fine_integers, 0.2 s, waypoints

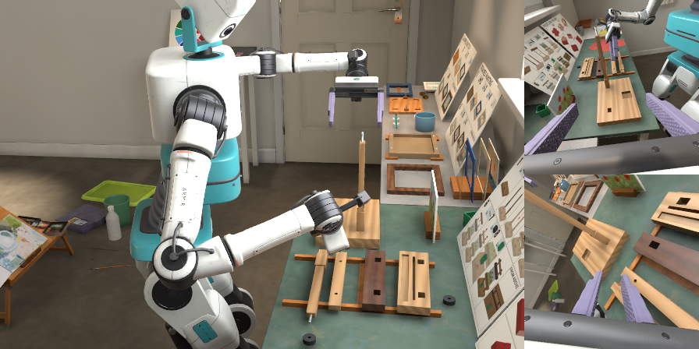R 345 -222 99, 27 74 -62, 19 -67 -72, 36. L 495 195 236, -23 -83 -50, -96 27 0, 128. Base. Camera 62 -1485 796, 8 92 -38, 99 -11 -4
34487,-22220,9920,-22695,-872,-4125,3588,49534,19542,23611,13219,-17482,7661,12800,0,0,0

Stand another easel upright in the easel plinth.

33769,-22903,9483,-22622,-2684,-4920,3588,49535,19539,23602,13220,-17484,7660,12800,0,0,-1
